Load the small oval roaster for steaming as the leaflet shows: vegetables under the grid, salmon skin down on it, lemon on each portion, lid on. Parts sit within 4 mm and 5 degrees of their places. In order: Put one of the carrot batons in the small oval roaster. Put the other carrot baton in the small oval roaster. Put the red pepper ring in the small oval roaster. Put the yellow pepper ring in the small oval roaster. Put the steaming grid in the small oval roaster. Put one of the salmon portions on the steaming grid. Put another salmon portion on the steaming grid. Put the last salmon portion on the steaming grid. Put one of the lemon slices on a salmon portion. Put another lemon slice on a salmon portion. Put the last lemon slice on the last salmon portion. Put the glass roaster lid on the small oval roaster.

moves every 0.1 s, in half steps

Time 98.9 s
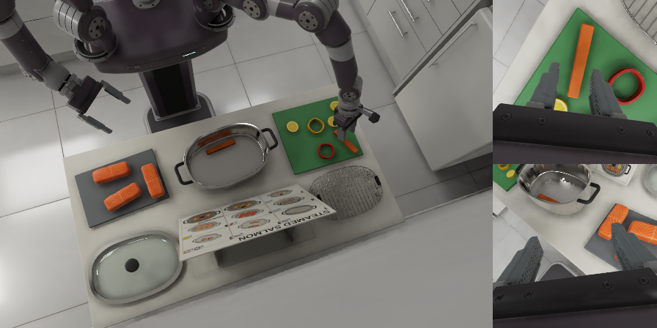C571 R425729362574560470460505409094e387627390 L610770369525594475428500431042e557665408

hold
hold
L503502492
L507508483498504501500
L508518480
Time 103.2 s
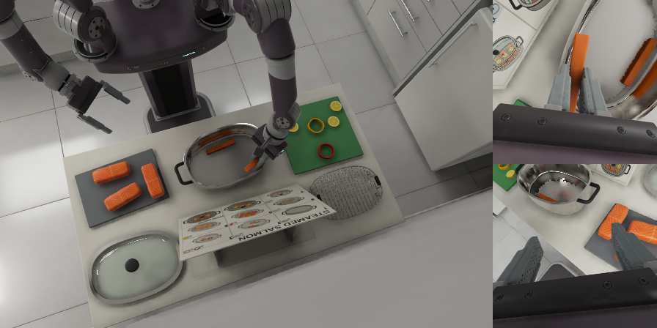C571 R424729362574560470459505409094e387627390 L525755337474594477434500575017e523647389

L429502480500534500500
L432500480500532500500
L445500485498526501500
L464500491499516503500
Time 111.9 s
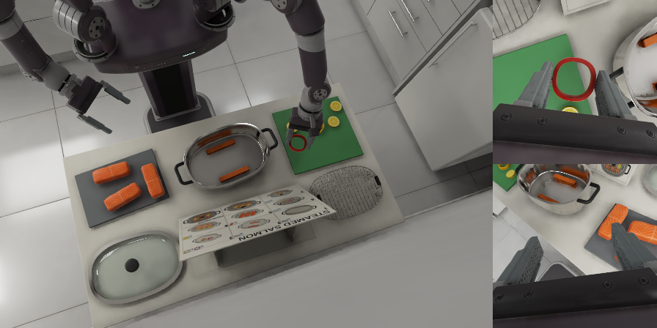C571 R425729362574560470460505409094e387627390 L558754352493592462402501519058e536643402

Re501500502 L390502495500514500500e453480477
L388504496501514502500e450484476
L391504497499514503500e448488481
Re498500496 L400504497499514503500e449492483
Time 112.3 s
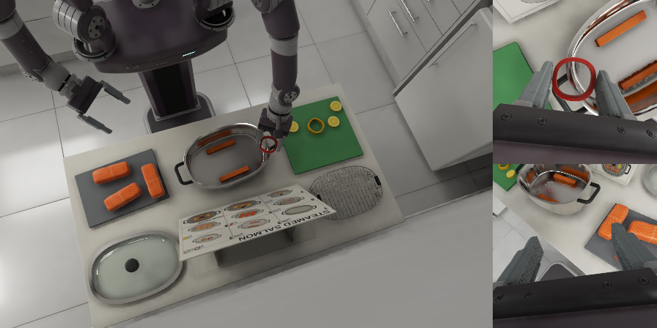C571 R425729362574560470460505409094e388627391 L534755350490592463404501529058e524640398

L413502497501512502500
L435502499501508502500
L458500501
L480500501498502501500
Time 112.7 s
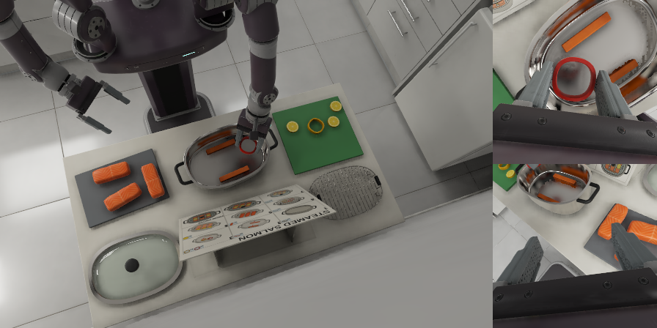C571 R424729362574560470460505409094e387627390 L519755349487592464406500534058e516639396

L495498503
hold
hold
hold
hold
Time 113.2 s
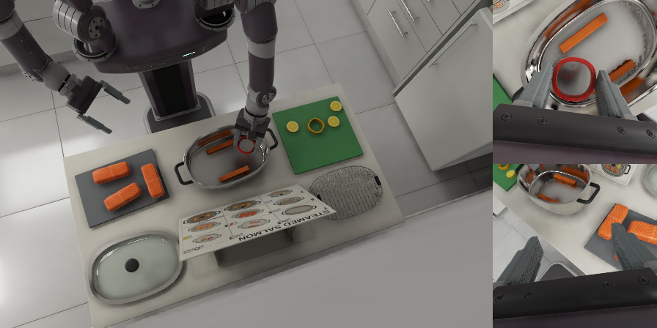C571 R424729362574560470460505409094e387627390 L518755349487592464406500535058e516639396

L491506500
L481518498
L476538496500502500500
L474556497
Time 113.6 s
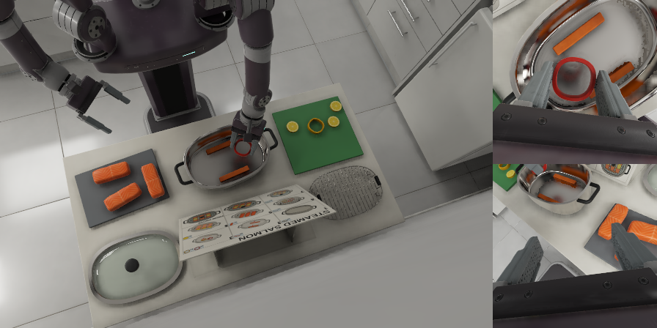C571 R424729362574560470459505409094e387627390 L515760349486592464406500535058e514643393

L482564500
L492560502500500500500
L497550504
L499540503
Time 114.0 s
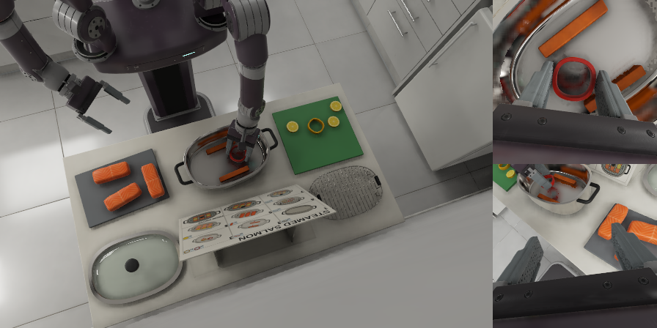C571 R424729362574560470459505409094e387627390 L512774348486592465407500536058e514655389

L501526502
L501516502
L501508502
L499502503500500500510
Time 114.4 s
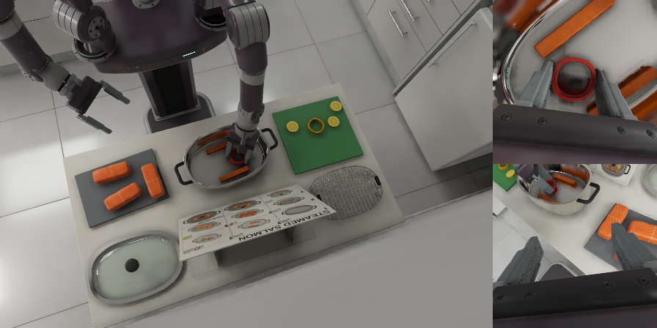C571 R424729362574560470460505409094e387627390 L512779348486592464407500536058e514659388

hold
hold
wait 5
L501500502
hold
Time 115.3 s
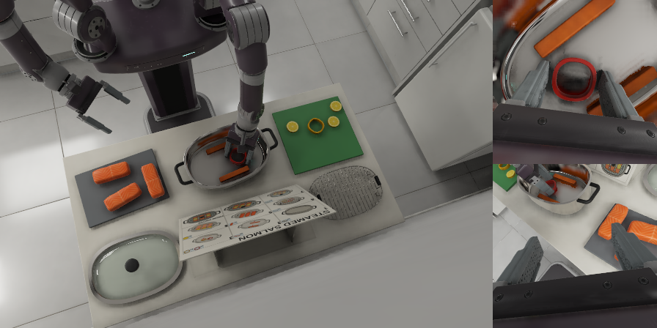C571 R424729362574560470460505409094e387627390 L512779348486592464407500536068e514659388

L501498502
hold
hold
L499480503
L502458504500498500500
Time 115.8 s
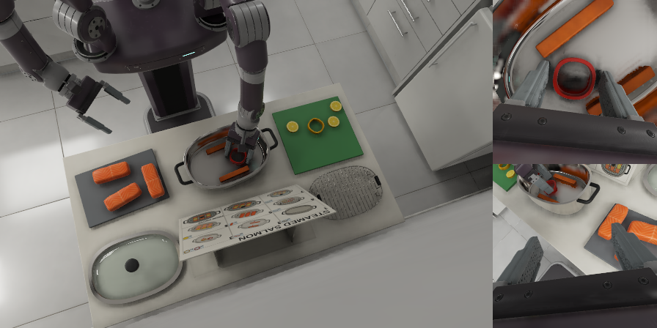C571 R425729362574560470460505409094e387627390 L512777348486592464407500536068e514658389

L506436504500486500500
L512424505500474500500
L529424512499468498500
L547434521498464501500
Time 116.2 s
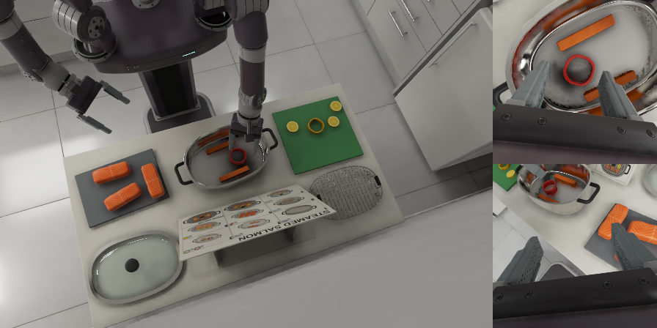C571 R424729362574560470460505409094e387627390 L517760350494592461401500516068e512644395

L562452529498464501500
L575470534500464500512
L581488537500462500500
L582498539500462500500
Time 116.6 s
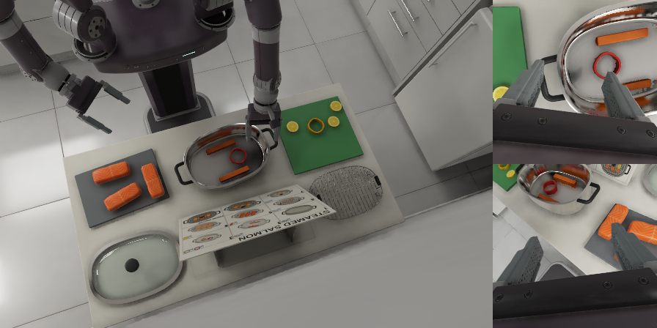C571 R425729362574560470460505409094e387627390 L534755357504592460401499488080e517638404

L582504539501462497500e532506520
L582510539501462497500e534510519
L581514537499462498500
L582516539499462498500
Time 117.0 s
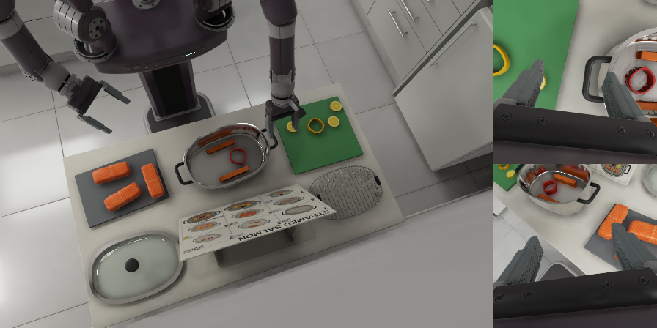C571 R425729362574560470460505409094e387627391 L552757365515591462408499460080e525641408

L581520540501464497500
L580524538501462497500
L579524537499462498500
L578526539501462497500
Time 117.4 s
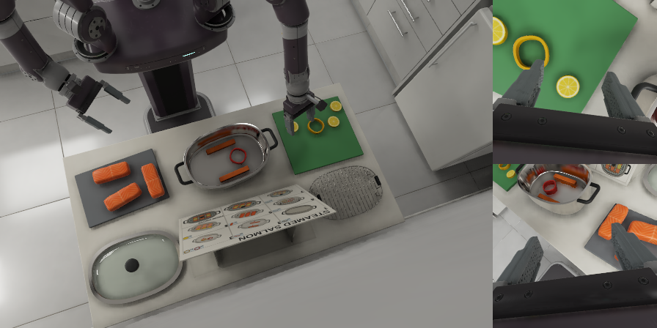C571 R425729362574560470460505409094e387627391 L569763373525591468423499436080e532647412

L575530538501464497500
L569528535501466497500
L554522527501474497500
L534514519501484497500
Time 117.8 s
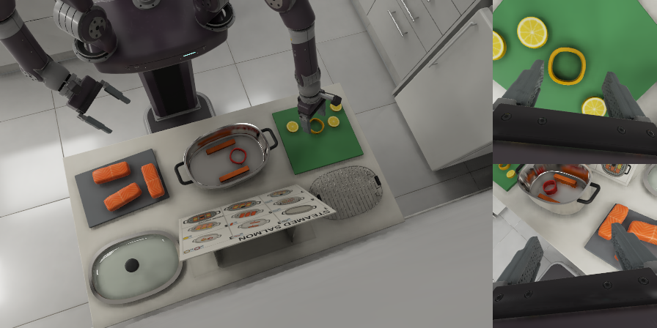C571 R425729362574560470460505409094e387627391 L583769379532591474439500421080e536657415

L519504511499492498500
L507498505
hold
hold
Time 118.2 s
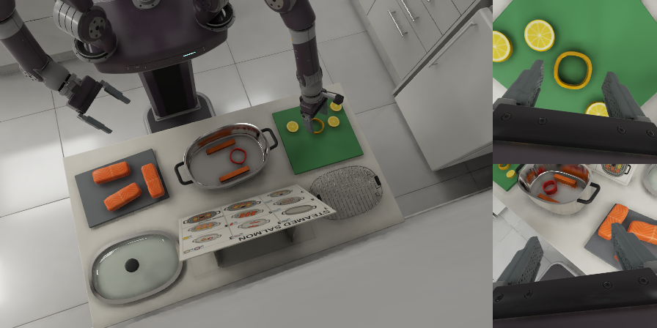C571 R425729362574560470460505409094e387627391 L584770380533591475440500420080e536658416

L505506497
L513514494
L511522495500502500500
L505526497
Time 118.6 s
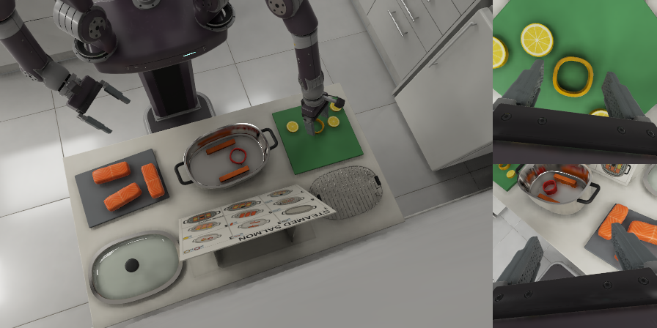C571 R425729362574560470460505409094e387627391 L586774379533591475440500420080e538661415

L503522501499502498500
L499514503
L498506501
hold
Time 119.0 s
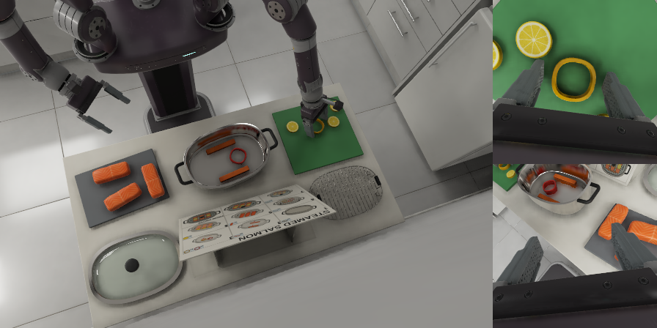C571 R425729362574560470460505409094e387627391 L586777379533591474439500421080e538665415

hold
hold
L499498503500500500476
hold
hold
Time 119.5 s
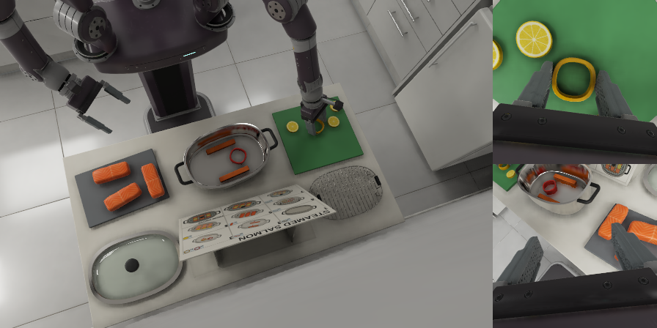C571 R425729362574560470460505409094e387627391 L586777379533591474439500421059e538665415

hold
hold
L498500501500500500497
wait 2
L498480501
L498458501502504499500
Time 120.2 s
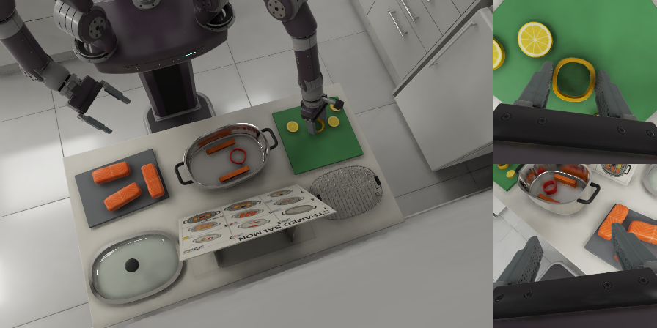C571 R425729362574560470460505409094e387627391 L586775379533591474439500421058e538664415

L493430495500514500500
L479412488500524500500
L449422479500532500500
L423440467500536500500
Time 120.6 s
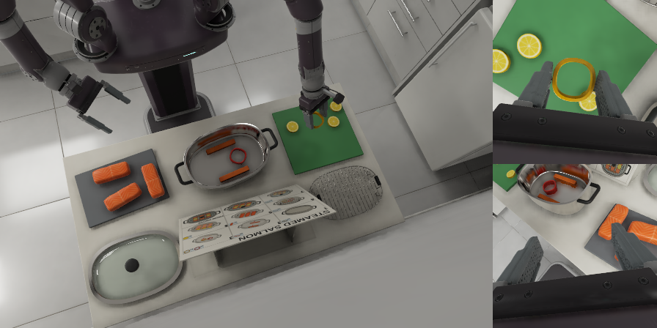C571 R425729362574560470460505409094e387627391 L579758375528591469425501434058e538646414

L408462459499536503500
L400480456499538503500
L397494455498538501500
L395502456501538502500
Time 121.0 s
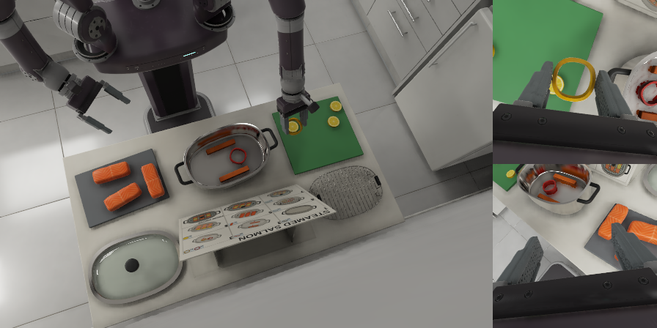C571 R425729362574560470459505409094e387627391 L557754366519591462409501458058e528639410

L395504456501538502500
L395504456498538501500
L395504456498538501500
L396504458499538503500
